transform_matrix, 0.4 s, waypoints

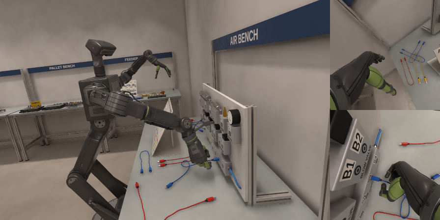R 577 -402 72, 53 48 -70, -5 -81 -59, 9, tips 17 30 108, 18 65 108, 6 44 74, -10 40 66, -21 39 59. L 405 448 412, -1 -1 -100, -100 1 1, 96, tips 15 12 123, 21 -106 124, 4 -106 125, -13 -107 122, -28 -104 102. Base. Camera 398 -1228 554, 0 97 -25, 99 -2 -11
right matrix: 0.850 -0.045 0.525 0.577 -0.339 -0.809 0.480 -0.402 0.403 -0.586 -0.703 0.072; gripper: 0.009; thumb: 0.017 0.030 0.108; index: 0.018 0.065 0.108; middle: 0.006 0.044 0.074; ring: -0.010 0.040 0.066; little: -0.021 0.039 0.059
left matrix: -0.005 -1.000 -0.008 0.405 -1.000 0.006 -0.005 0.448 0.005 0.008 -1.000 0.412; gripper: 0.096; thumb: 0.015 0.012 0.123; index: 0.021 -0.106 0.124; middle: 0.004 -0.106 0.125; ring: -0.013 -0.107 0.122; little: -0.028 -0.104 0.102
base: 0.000 0.000 0.000

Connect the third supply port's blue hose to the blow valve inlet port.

right matrix: 0.669 -0.487 0.561 0.520 -0.695 -0.678 0.240 -0.391 0.264 -0.551 -0.792 0.090; gripper: 0.014; thumb: 0.017 0.027 0.107; index: 0.017 0.068 0.108; ring: -0.010 0.040 0.067
left matrix: -0.006 -1.000 -0.007 0.405 -1.000 0.006 -0.006 0.448 0.006 0.007 -1.000 0.412
